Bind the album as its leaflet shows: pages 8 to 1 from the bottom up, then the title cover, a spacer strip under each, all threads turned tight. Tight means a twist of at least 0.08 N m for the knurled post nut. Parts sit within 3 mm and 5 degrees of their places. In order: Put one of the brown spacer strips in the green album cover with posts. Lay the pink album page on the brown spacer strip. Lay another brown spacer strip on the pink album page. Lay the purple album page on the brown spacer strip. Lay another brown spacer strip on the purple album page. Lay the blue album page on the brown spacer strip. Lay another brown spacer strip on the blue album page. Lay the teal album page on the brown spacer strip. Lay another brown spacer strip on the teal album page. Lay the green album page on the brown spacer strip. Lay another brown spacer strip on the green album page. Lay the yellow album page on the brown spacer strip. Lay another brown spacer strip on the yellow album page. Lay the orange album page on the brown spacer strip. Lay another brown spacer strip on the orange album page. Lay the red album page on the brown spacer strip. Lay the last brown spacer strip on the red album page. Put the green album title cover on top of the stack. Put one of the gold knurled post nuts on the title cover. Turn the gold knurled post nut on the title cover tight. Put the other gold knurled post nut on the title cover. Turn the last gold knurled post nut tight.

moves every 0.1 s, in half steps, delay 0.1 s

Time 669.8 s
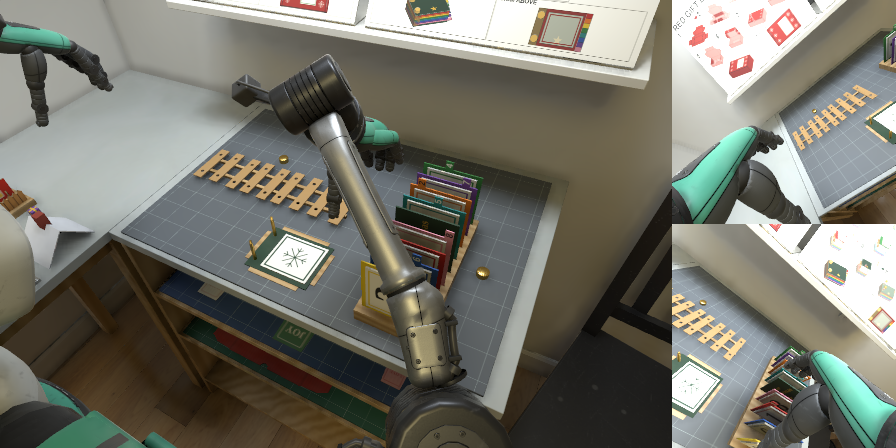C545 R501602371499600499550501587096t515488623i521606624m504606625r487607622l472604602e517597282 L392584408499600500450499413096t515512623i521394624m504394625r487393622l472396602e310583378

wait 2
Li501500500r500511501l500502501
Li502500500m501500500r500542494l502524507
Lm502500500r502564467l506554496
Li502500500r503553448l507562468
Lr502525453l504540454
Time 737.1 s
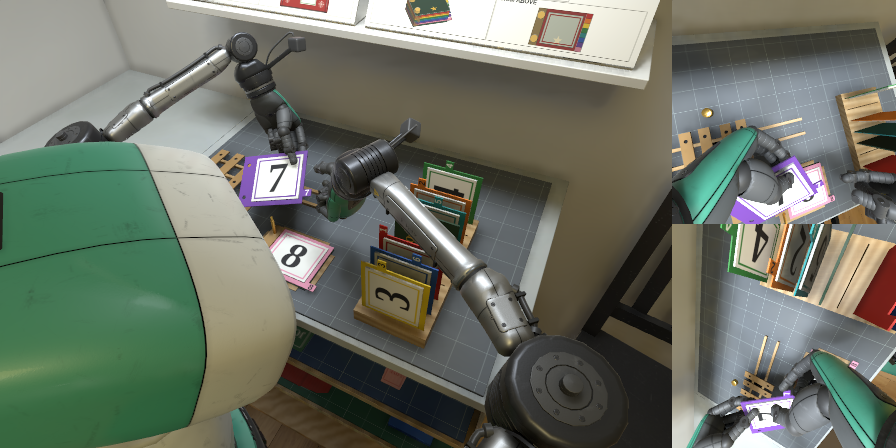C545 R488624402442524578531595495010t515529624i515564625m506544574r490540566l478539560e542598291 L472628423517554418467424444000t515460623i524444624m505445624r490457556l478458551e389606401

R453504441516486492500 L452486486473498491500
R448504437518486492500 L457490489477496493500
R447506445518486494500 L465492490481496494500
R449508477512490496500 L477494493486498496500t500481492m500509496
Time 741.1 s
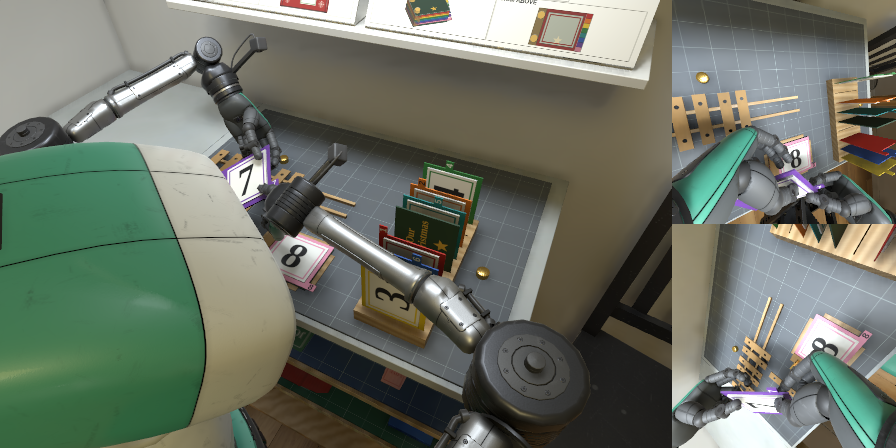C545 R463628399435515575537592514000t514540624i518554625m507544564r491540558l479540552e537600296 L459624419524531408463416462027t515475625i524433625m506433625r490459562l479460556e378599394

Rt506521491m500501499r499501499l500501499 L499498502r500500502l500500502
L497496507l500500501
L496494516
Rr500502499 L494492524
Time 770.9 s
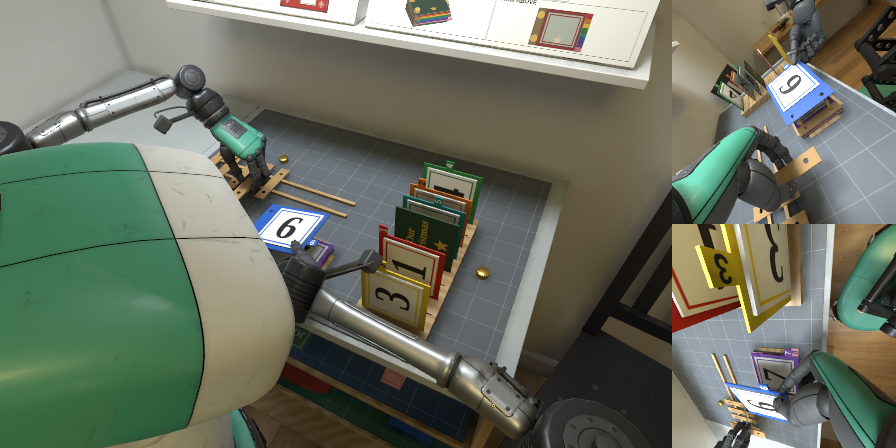C545 R476641375473515595511599488000t515539624i517554626m506545563r490543556l478542551e548610281 L445645428500600501412499548020t515471624i523436625m506436625r490459557l479460552e368595385

L469496481t501491498m500505498r499499499
L484498491t501493498i500504499m500504498r500498499l500499499
Lt501495499i500503499m500503499r500499500
Ll500500501
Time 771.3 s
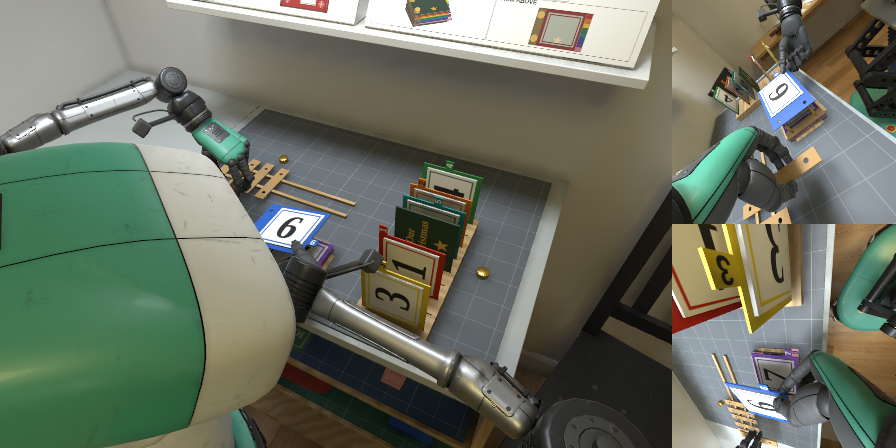C545 R476641375473515595511599488000t515539624i517554626m506545563r490543556l478542551e549610281 L439644424499600500413499549020t515472624i524436625m506437625r490457556l478458551e363591379

Lt500493498m500503499r500500501
hold
R500502500 Lt501491498i499504499m500504498
R498506499501498503500 Li499505499m500505498r500500499l500500499
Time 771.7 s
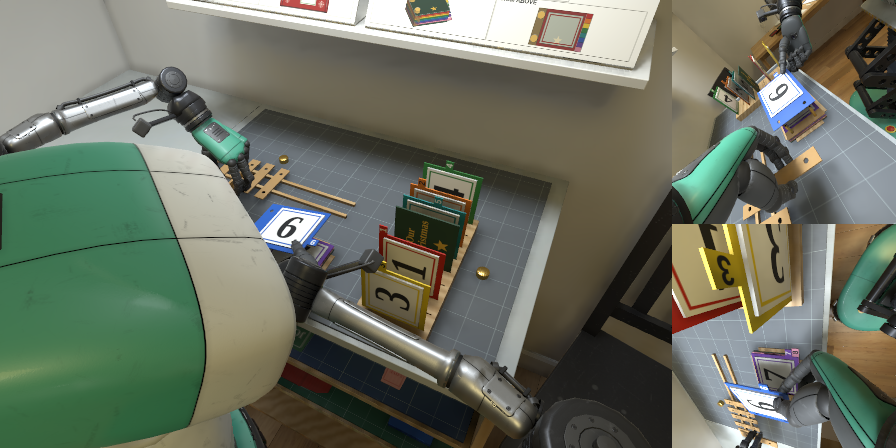C545 R476641375473515595511599488000t515539624i517554626m506545563r490543556l478542551e549610281 L439644424499600500413499549020t515472624i524436625m506436625r490457557l478459552e363591379

R499510497500496504500
R501510498
R501508498 Lt500491498
R500508500
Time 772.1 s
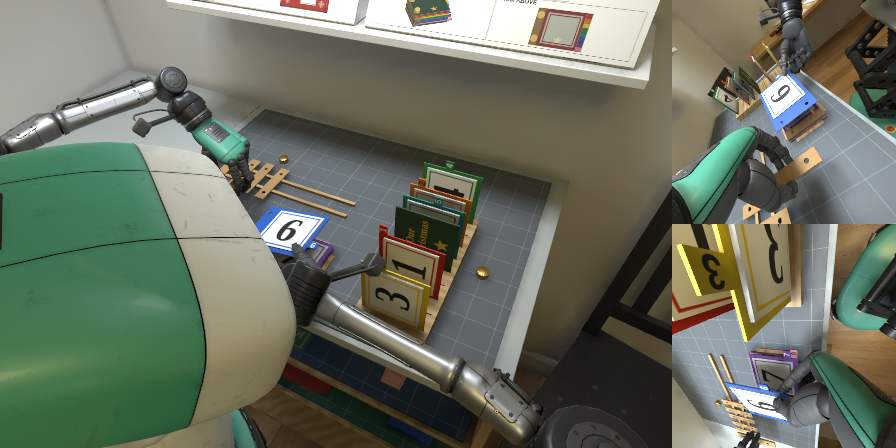C545 R476643375471514595510599488000t515539624i517554626m506545563r490543556l478542551e549612280 L439644424499600500413499549020t516472624i523437625m506437625r490457556l478459551e363591379

R498510499
R500514500
R500516500
R500518500
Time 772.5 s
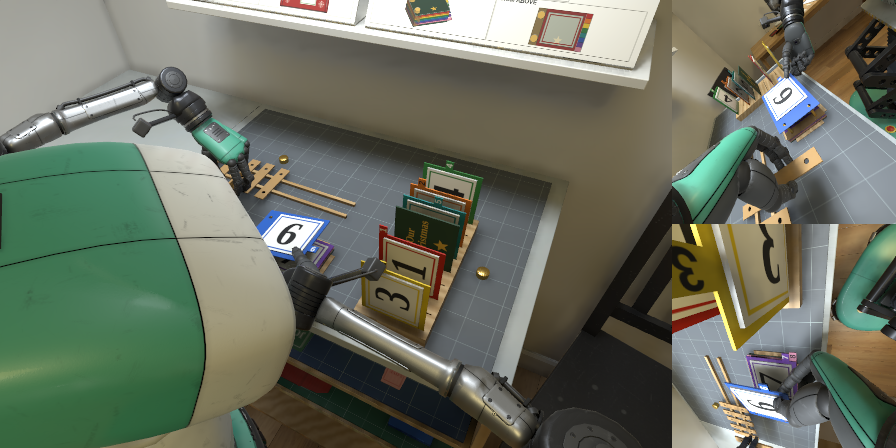C545 R476645375471514594510599488000t515539624i517554626m506545563r490543556l478542551e549613280 L439644424499600500413499549020t515472624i523437625m506437625r490457556l478459551e363591379

R500516500 Lt501492498i500504499m500503499
hold
R501502498
hold
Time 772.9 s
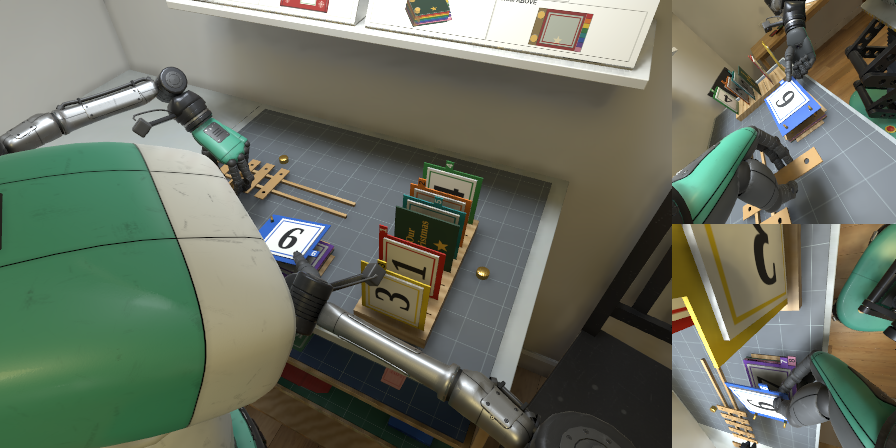C545 R476648375471514595510599488000t515539624i517554626m506545563r490543556l478542551e549615280 L439644424499600500413499549020t515472624i524437625m506437625r490457556l478459551e363591379

hold
R500508500e499496502 L500496500
R501516498t502509497i501489496 L500494500
R499522497501500498500t501503499i501496499 L500492500
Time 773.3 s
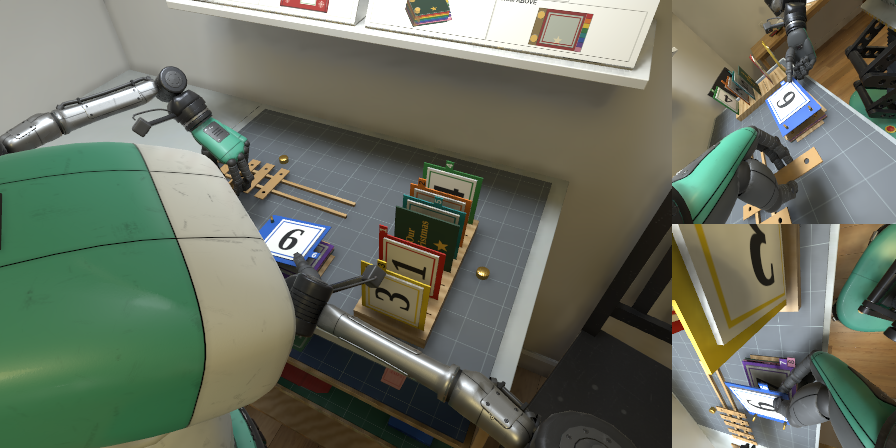C545 R476650375471514595510599488000t516539624i516554626m506545563r490543556l478542551e549615280 L439644424499600500413499549020t515472624i524437625m506437625r490457556l478459551e363591379

R499524497t500499500i500501500 L501494498
R500516500t500499500i500501500 L501496498
R500506500t500498500i500502500
Rt500498500i500502500
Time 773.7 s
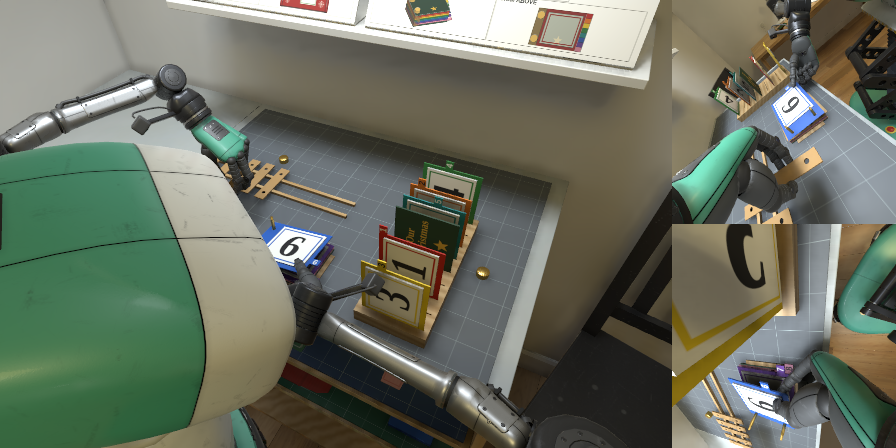C545 R476653375471514595510599488000t515537624i516556626m506545563r490543556l478542551e548617279 L439643424499600500413499549020t515472624i524437625m506437625r490457556l478459551e363591379

Rt500494500i499507500m500500502r500499501l500499501
R502498490t500495500i499506499m500501504r500499502
R507496479m500500505r500498506l501498505
R511492463m500498507r500499504l501499503
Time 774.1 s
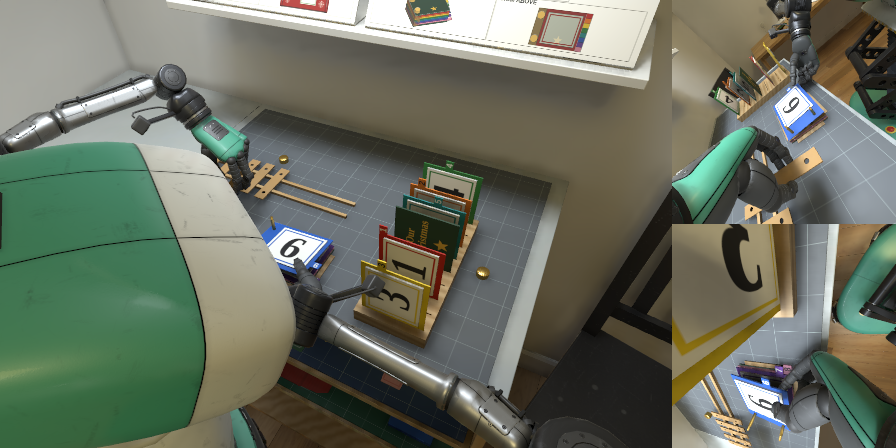C545 R476653373471515595510599488007t515532624i516561625m506546566r490542557l478541552e549617279 L439643424499600500413499549020t515472624i524437625m506437625r490457556l478459551e363591379

R514486452t500502500m500498508r500498508l501498507 L501498498
R517460459500494496500t500506499i500495499m500499505r500499505 L506498490
R517430475498486488500t500501500i500499500m500500503e518436473 L514496478
R519412491500480480500t500502500i500499500e514418482 L525496461
